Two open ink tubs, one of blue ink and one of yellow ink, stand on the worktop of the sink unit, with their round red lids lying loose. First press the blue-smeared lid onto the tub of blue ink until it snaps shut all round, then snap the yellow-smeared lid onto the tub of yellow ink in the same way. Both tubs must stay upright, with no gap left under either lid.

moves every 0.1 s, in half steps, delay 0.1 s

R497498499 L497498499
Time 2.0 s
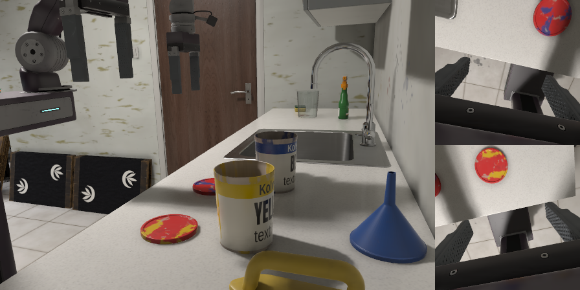C513 R452505401500600500465500406110e389429407 L478518493500600500465500406110e419427496

R500512500500498496500 L499508492500500496500
R504532500500496489500 L503524481499502492500
R512558501499494483500 L508544468498502486500
R519580503497490477500 L511564456497502479500
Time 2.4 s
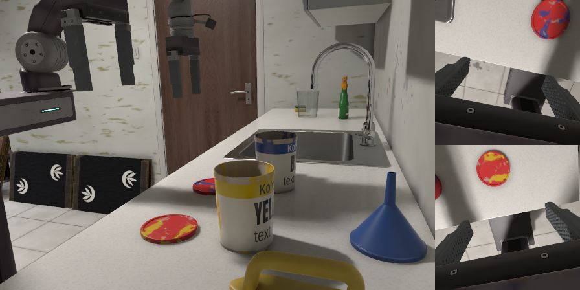C513 R453512401507600500468502405110e387428407 L479524489506600499464501407110e419427495

R523592503497488473500 L514574448496500476500
R523596503496486471500 L515576445494500476500
R523596503494486472500 L515576445493500475500
R521596504494486472500 L513578446491500475500
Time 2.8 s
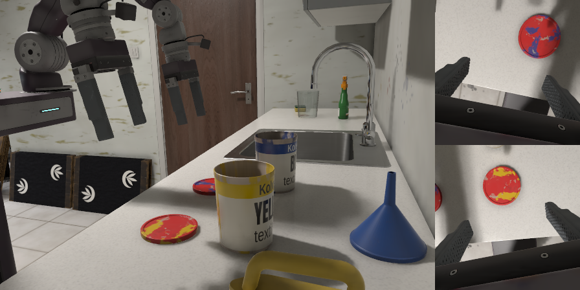C513 R458531402523597498476504403110e389429407 L483538480520598497465504407110e421429491

R521596504493486470500 L513578446489500476500
R521598504493486470500 L514578448489500474500
R522598506494490472500 L513576446487492475500
R521596504492498473500 L513574446488480477500
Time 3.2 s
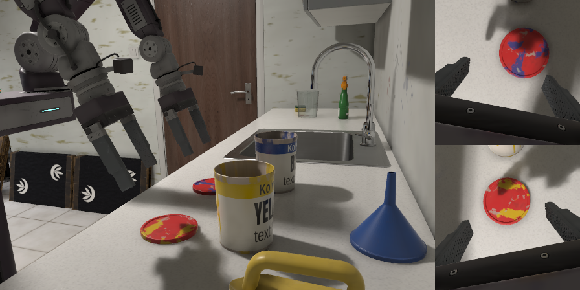C513 R464554403545589497487503401110e401439407 L486558467539591489467503405110e431439483

R517580499491504475500 L511564456491476480500
R513560499494504481500 L509546470493482484500
R504536500497502488500 L503526481493490490500
R499514503498500495500
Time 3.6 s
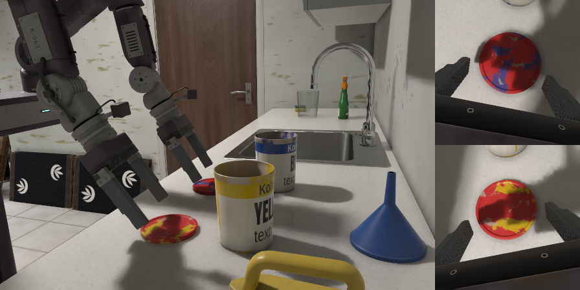C513 R467568402555583492485500401110e409450409 L489568460550586491480501402110e436448475

L497500499499498498500
R498498501
hold
hold
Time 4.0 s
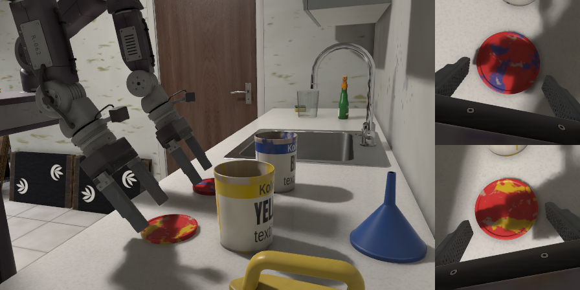C513 R467568403557582491486500401110e410452409 L489569460551586490482500402110e436449474

hold
hold
hold
R496496502 L497496499
hold
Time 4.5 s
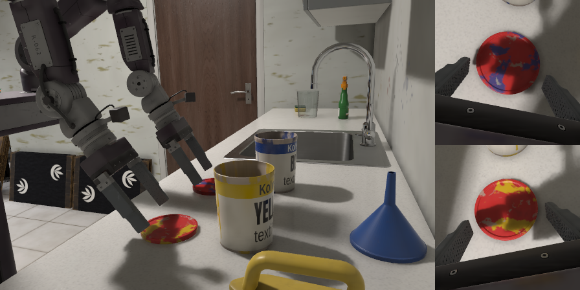C513 R467568403557582491486500401110e410452409 L489569460551586490482500402110e436449474

hold
R500502500 L498500501
R504514500 L502512499
R509524500 L508524499500498500500
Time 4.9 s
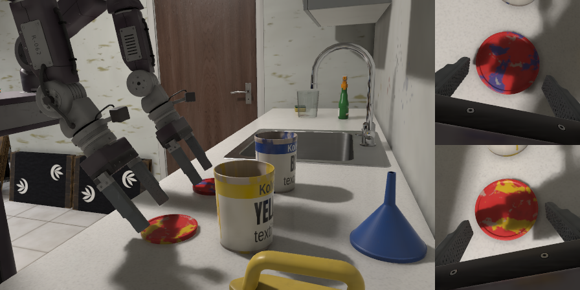C513 R468570403557582491486500401110e411453409 L489570460551586491482500402110e437450474

R520524500 L518526496
R525520498 L524520496500498500500
R526512495 L527512497
R524504496 L524504496
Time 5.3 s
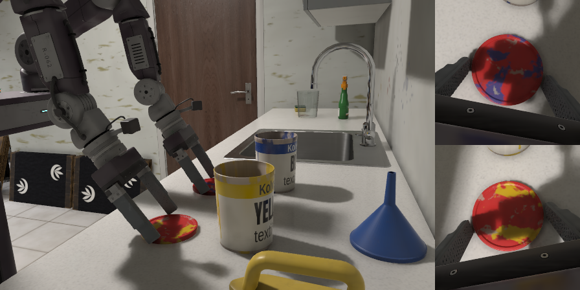C513 R473574402557582491486500401110e413458409 L494574459551586491483500401110e440456473

R516500497 L516500497
R510498498 L510498498
R504498498
L500498500
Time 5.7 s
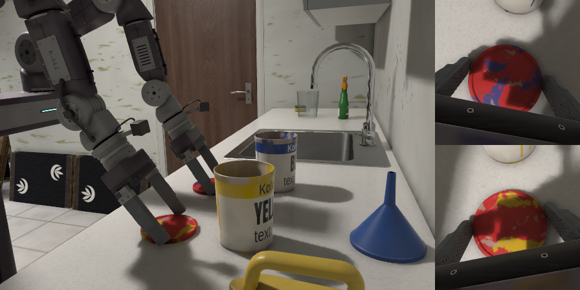C513 R476575402557582491486500401110e414459408 L497575458551586491483500401110e440457473

hold
R498500501500502500460 L498498501500500500460
R498500501500502500460 L497498499500500500460
R498498501500500500460 L497498499500500500460
R497498499500500500490 L498498501500500500490
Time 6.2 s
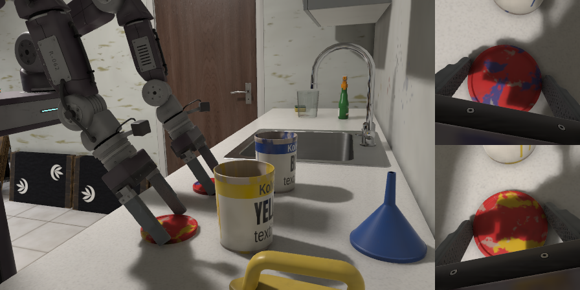C513 R476575402556582491485500401107e414460409 L497575458551586491483500401108e441457473

R497498499500500500490 L498498501500500500490
R498498501499500498490 L498498501500500500490
hold
hold
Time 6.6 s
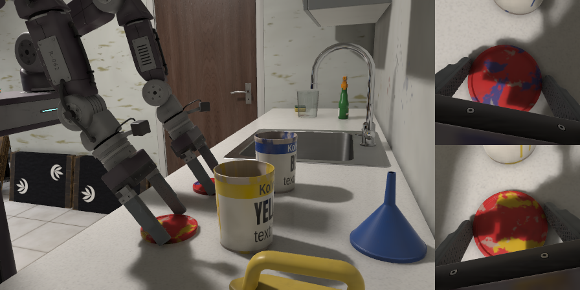C513 R476575402557582491485500401107e414460409 L497575458550586491483500401107e441457473

hold
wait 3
R499476498500498500500 L500476500499504498500
R501450497 L502450499499508498500
R504424498502496499500 L504422498500512500500
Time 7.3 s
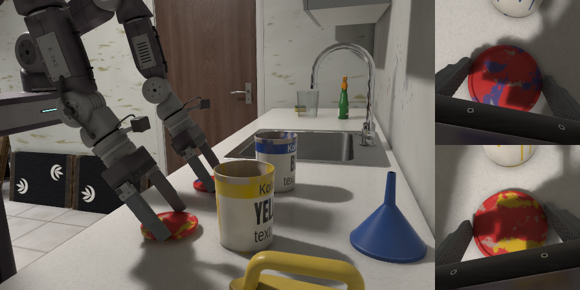C513 R477570402557582491486500401107e412456408 L498570458551585489480500402107e439453475

R505406498501494497500 L505404498500514500500
R507396495499492498500 L510394498499516498500
R513396494499492498500 L516396497499514498500
R528404490 L533404496499508498500
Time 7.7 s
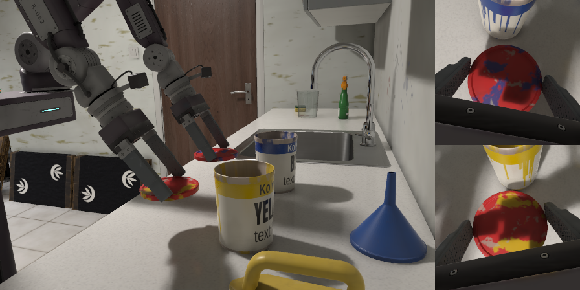C513 R479549401559581495491500400107e402441407 L500549458550585484470500405107e430439481

R547416482501498497500 L555416495498500496500
R571442473500502496500 L577444492499496494500
R588470466499504494500 L594470491499496492500
R592490461499506492500 L603492491499496492500
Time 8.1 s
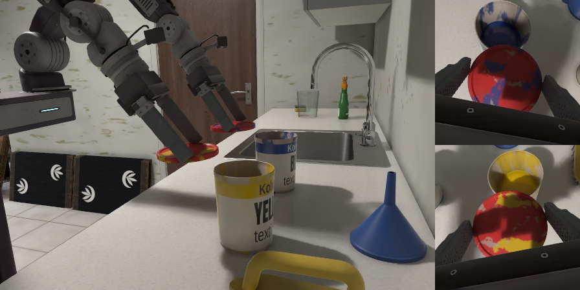C513 R490536397560580495491500400107e401439405 L513536456552584484470500405107e430437482

R589500463499506492500 L599502491499496492500
R570504471499504492500 L577504492499496492500
R548502479 L550500495
R521498488500502496500 L523498498
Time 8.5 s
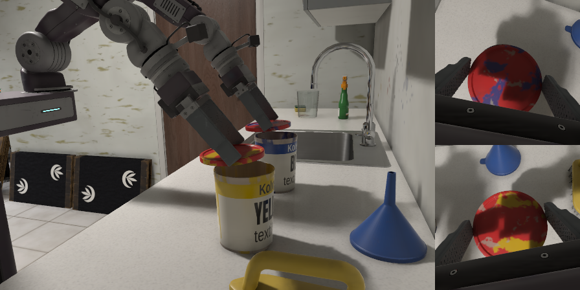C513 R508537389563578492488500401107e409451402 L532537455556582484473500404107e439449481

hold
L497498499499500498500
hold
L497502499
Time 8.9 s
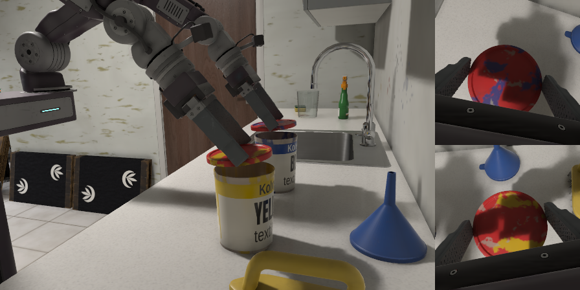C513 R509536389564577492487500401107e410453402 L534536454557581484473500404107e440452481

L500512500
R498500501 L500522500
L500520500
L499514498
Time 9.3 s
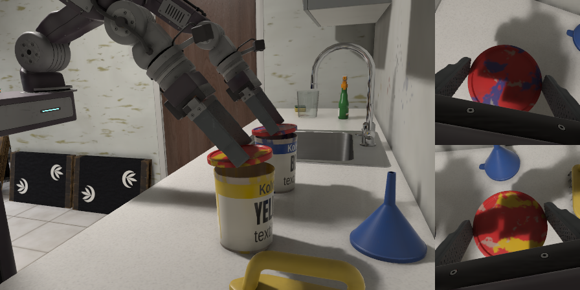C513 R510537389564577492487500401107e410453402 L535540454557581484473500404107e441454481

L502506499501500502500
L505502498
L504502498501500506500
L501502497502500510500
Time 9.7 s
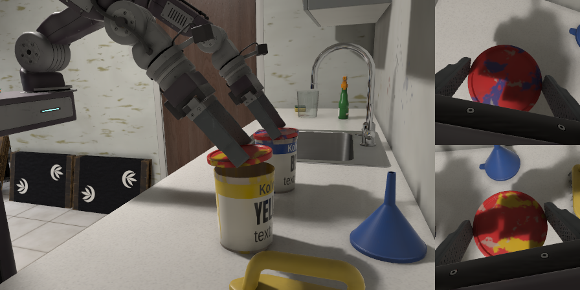C513 R509537389564577492487500401107e410453402 L536542454555582485473500404107e443457480

L499504498502500510500
L497508499502500505500
L496512500502500504500
L496514500
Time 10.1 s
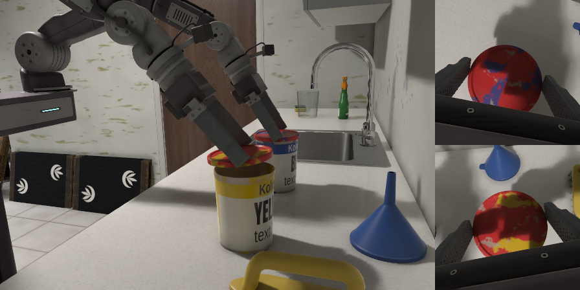C513 R509537389564577492487500401107e410453402 L536543454550586486473500404107e445461480

L496522500
L494528501
L496530500
L496532500
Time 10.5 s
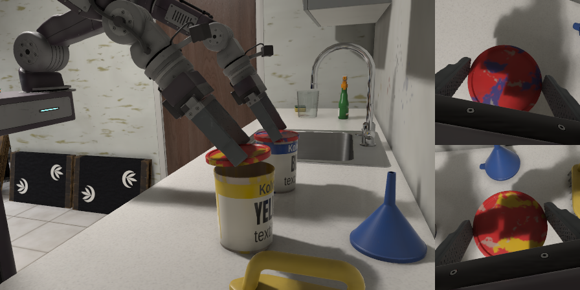C513 R509536389564577492487500401107e411454402 L536543454551585486473500404107e445462480

hold
L496530500
L496518500
L496506500
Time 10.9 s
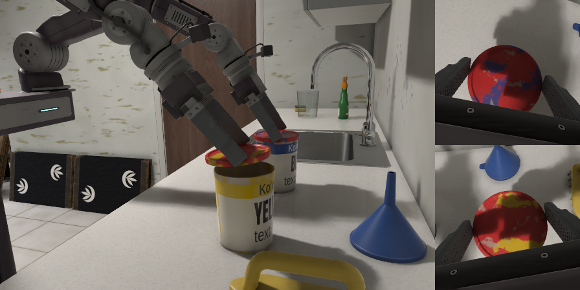C513 R509536389564577492487500401107e411454402 L536543454551585486473500404107e445462480

L496502500
hold
hold
hold
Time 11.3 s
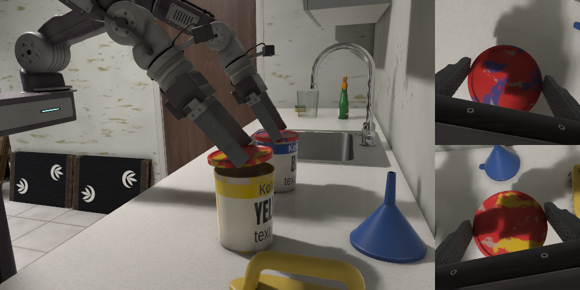C513 R510537389564577492487500401107e410454402 L536543454550585486473500404107e445461480

R499510503 L496502500500500500510
R502520504
R503520501
R502514499
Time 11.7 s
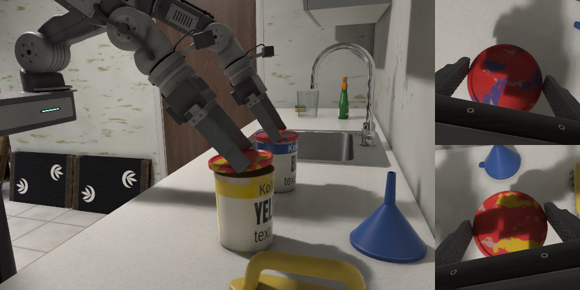C513 R510539389563577492487500401107e411455402 L536544454550585486473500404110e445461480

R502508499
R504502500499500503500 L492492501
R504502500501500506500 L480476504
R502504499500500511500 L466458508
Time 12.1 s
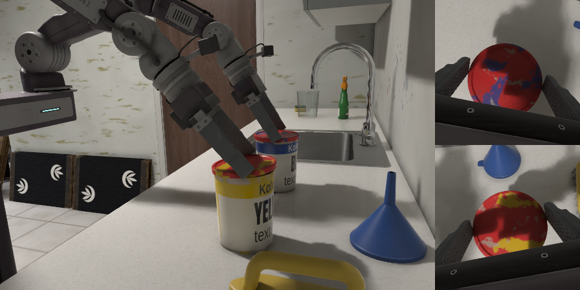C513 R511541389562578492487500401107e412458402 L535543454550585486473500404110e444460480

R497504499502500510500 L449436514
R496506500501500506500 L437422517
R496510500 L443430514
R496514502 L457450511
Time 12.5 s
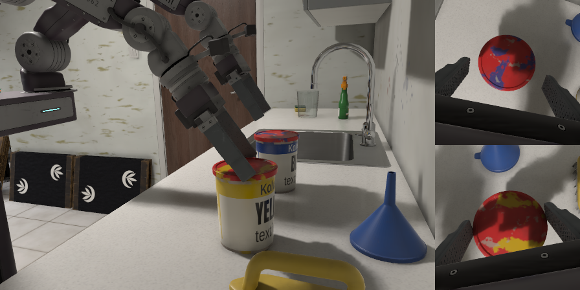C513 R512543389557582492487500401107e414462402 L523528457551585486473500404110e433441483

R496520500 L476474506
R496526500501500502500
R496530500
R496530500
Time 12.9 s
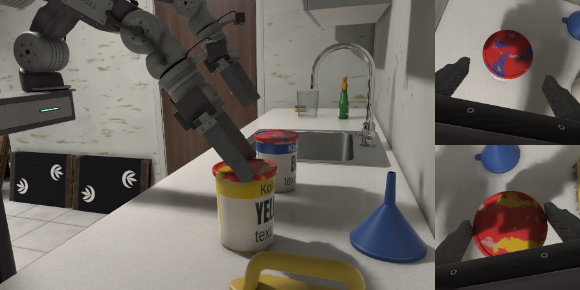C513 R512543389558581492487500401107e414463402 L520524458550585486473500404110e431439483

hold
R496528500
R496516500
R496504500
R496500500
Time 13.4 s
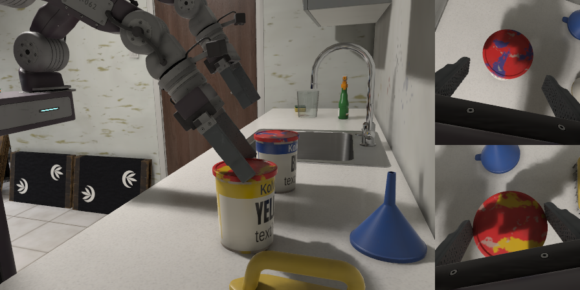C513 R512543389558581492487500401107e414463402 L520524458550585486473500404110e431439483

hold
L496496500500500500500
hold
hold
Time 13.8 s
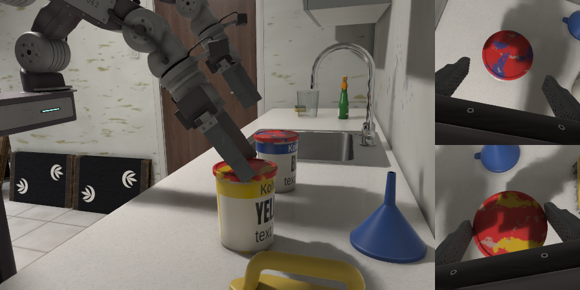C513 R512543389557581492487500401107e414462402 L521525458550586486473500404110e431439483

hold
hold
R496500500501500502510
hold
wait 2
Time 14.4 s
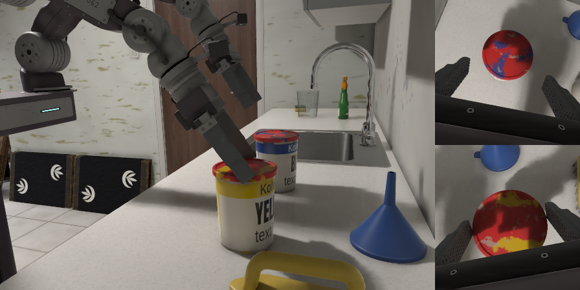C513 R511543389557582492487500401110e414462402 L521525458550586486473500404110e431439483

hold
hold
R487486501
R471470504
R450450507
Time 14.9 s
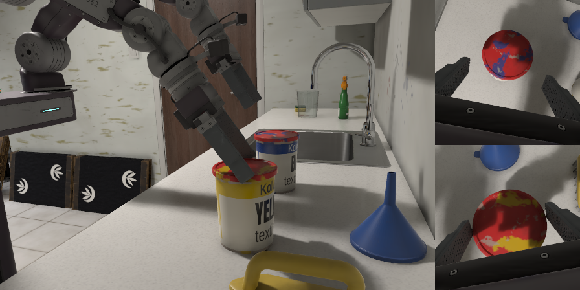C513 R510542389557582492487500401110e412458402 L521525458550586486473500404110e431439483

R433430508
R432428508
R444444507
R465466505
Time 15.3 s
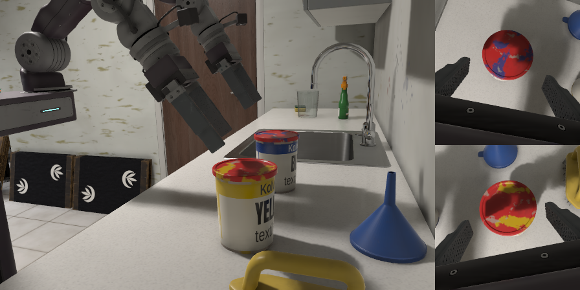C513 R499530391557582492487500401110e404443403 L521525458550586486473500404110e431439483

R485486500
hold
hold
hold
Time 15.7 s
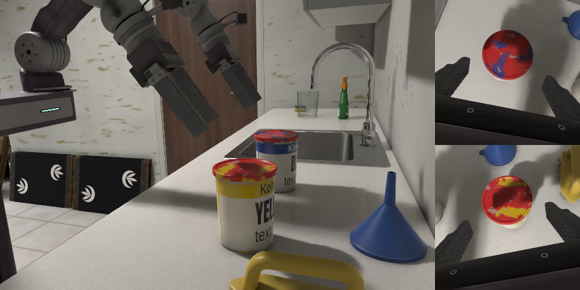C513 R495526391557582492487500401110e400439403 L521525458550586486473500404110e431439483

hold
R496496502
R496496502
hold
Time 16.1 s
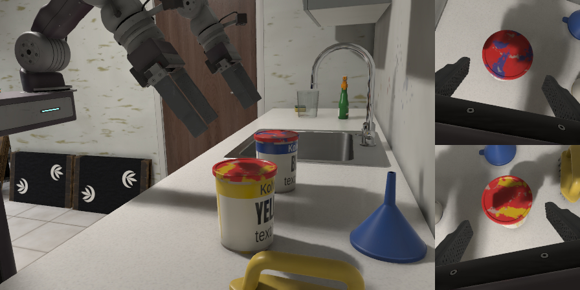C513 R495525391557582492487500401110e400439403 L521525458550586486473500404110e431439483

R496498500
hold
R497498499
hold
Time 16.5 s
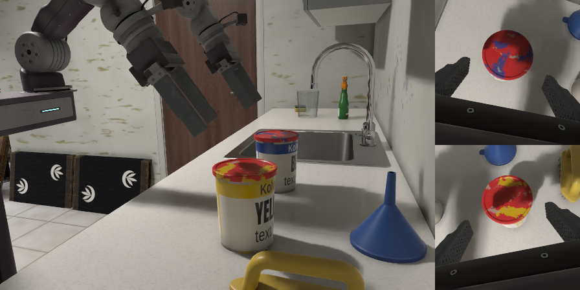C513 R494525391557582492487500401110e400439403 L521525458550586486473500404110e431439483

hold
hold
hold
hold
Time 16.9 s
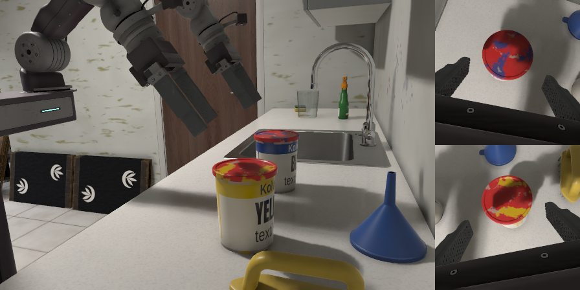C513 R494525391557582492487500401110e400439403 L521525458550586486473500404110e431439483

done
